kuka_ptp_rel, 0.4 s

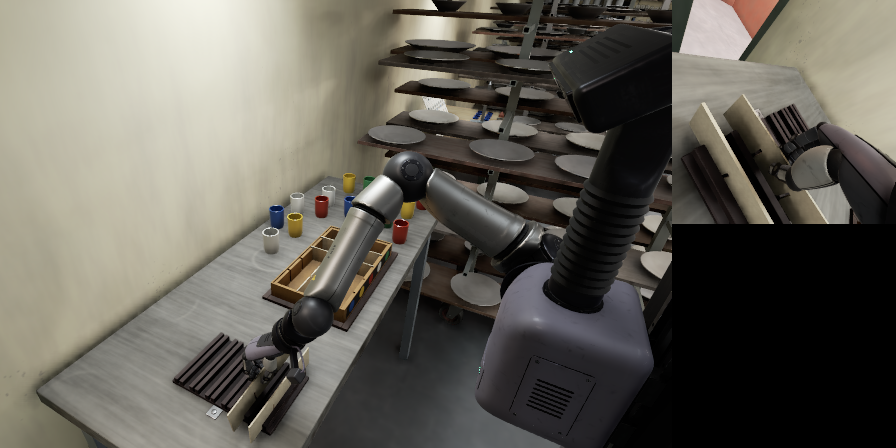R joints 118 2 46 103 -116 -42 104, 490 96 49, 0 0 -100, 97 24 0, 0, tips 13 37 103, 18 50 105, 3 47 103, -10 46 101. Torso joints 769. Base. Camera 150 493 696, 38 -77 -50, -89 -46 4

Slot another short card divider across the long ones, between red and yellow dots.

PTP_REL {A1 6.13, A2 3.68, A3 2.66, A4 2.31, A5 8.36, A6 -1.00, A7 -7.20}
